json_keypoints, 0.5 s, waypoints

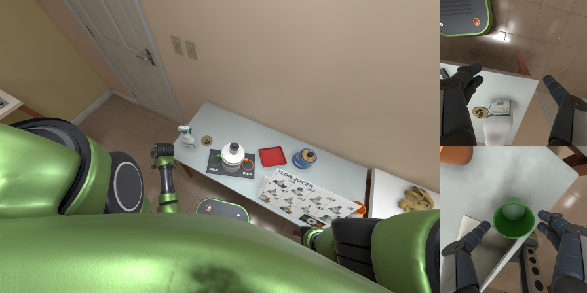R 191 -644 77, 0 0 -100, -94 -33 0, 80, tips 0 -49 146, 12 48 147, -12 48 147. L 319 397 126, 0 0 -100, 15 99 0, 103, tips 0 60 146, 12 -60 147, -12 -60 147. Base. Camera 92 12 964, 43 10 -90, 22 -97 0
{"right": {"points": [191.6, -644.7, 197.5, 238.6, -627.9, 77.4, 143.9, -660.9, 77.5], "thumb": [0.0, -49.1, 145.8], "index": [11.5, 48.1, 146.7], "middle": [-11.5, 48.4, 146.9]}, "left": {"points": [318.4, 397.1, 245.8, 328.1, 457.8, 125.7, 309.3, 336.2, 125.8], "thumb": [0.0, 60.4, 145.5], "index": [11.5, -60.0, 146.7], "middle": [-11.5, -59.6, 146.8]}, "base": [0.0, 0.0, 0.000]}

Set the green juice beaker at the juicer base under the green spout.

{"right": {"points": [191.4, -644.3, 183.5, 235.5, -628.8, 63.4, 147.1, -659.9, 63.5], "thumb": [0.0, -44.2, 145.8], "index": [11.5, 42.2, 146.7], "middle": [-11.5, 42.6, 146.6]}, "left": {"points": [318.8, 397.3, 245.5, 328.5, 458.2, 125.4, 309.6, 336.1, 125.6], "thumb": [0.0, 60.6, 145.5], "index": [11.5, -60.1, 146.8], "middle": [-11.5, -60.3, 146.6]}, "base": [0.1, -0.8, 0.000]}
